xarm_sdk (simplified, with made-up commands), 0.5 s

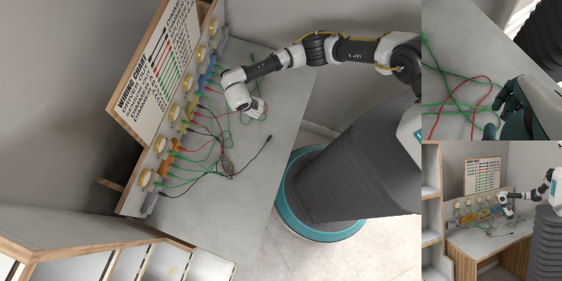R 300 -436 869, 17 -36 -92, -82 46 -34, 10, tips 17 30 106, 17 65 108, 6 43 74, -10 40 66, -21 39 60. Base. Camera 581 -51 1985, -8 -28 -96, -89 46 -6
arm.set_servo_cartesian([300.4, -435.6, 869.5, -159.9, -12.5, -123.5])
arm.set_gripper_position(84)
arm.move_thumb(17.0, 29.6, 106.3)
arm.move_index(17.5, 65.0, 107.7)
arm.move_middle(6.3, 43.2, 74.1)
arm.move_ring(-9.7, 40.1, 66.2)
arm.move_little(-21.0, 39.1, 59.8)
base.move(0.0, 0.0, 0.0)

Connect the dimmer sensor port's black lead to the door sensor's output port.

arm.set_servo_cartesian([311.1, -315.8, 838.3, -175.3, -13.6, -157.3])
arm.move_thumb(17.0, 29.5, 106.3)
arm.move_index(17.5, 64.5, 107.6)
arm.move_middle(6.3, 43.4, 74.3)
arm.move_ring(-9.7, 40.3, 66.1)
arm.move_little(-20.8, 39.0, 59.8)
